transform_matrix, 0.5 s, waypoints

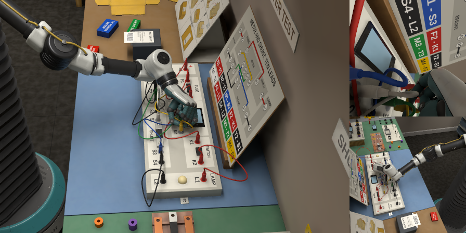R 155 -830 63, -64 -22 -74, 25 -97 7, 0, tips 16 35 107, 18 56 109, 7 45 63, -10 44 55, -22 42 51. Base. Camera -784 -1314 1131, 63 34 -69, 50 -86 3
matrix: 0.726 0.248 -0.641 0.155 0.138 -0.966 -0.217 -0.830 -0.674 0.069 -0.736 0.063; gripper: 0.000; thumb: 0.016 0.035 0.107; index: 0.018 0.056 0.109; middle: 0.007 0.045 0.063; ring: -0.010 0.044 0.055; little: -0.022 0.042 0.051
base: 0.000 0.000 0.000

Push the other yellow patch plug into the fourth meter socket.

matrix: 0.720 0.254 -0.646 0.159 0.140 -0.965 -0.224 -0.829 -0.680 0.071 -0.730 0.060; thumb: 0.020 0.055 0.095; index: 0.023 0.037 0.095; ring: -0.011 0.043 0.056
